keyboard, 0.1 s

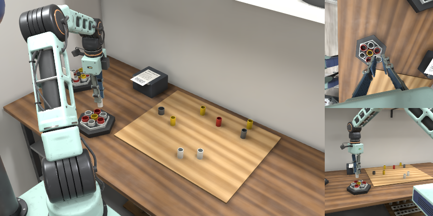R -237 786 1121, 1 100 0, 21 0 98, 20. Base. Camera 907, 1 60 80, 100 -1 0

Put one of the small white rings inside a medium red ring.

> a4 f4 x4
